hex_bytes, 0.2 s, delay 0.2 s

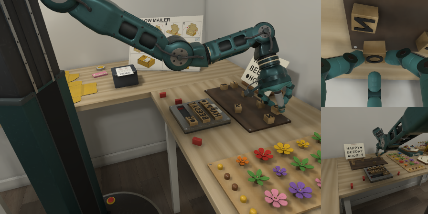R 369 409 682, 39 91 13, 15 -20 97, 27, tips 0 -23 153, 21 12 153, -16 9 150. Base. Camera 1317, -4 49 87, 100 9 0

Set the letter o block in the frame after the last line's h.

9EF8457337448415DEE9D8008008007EE7F47F48177F8802800800800
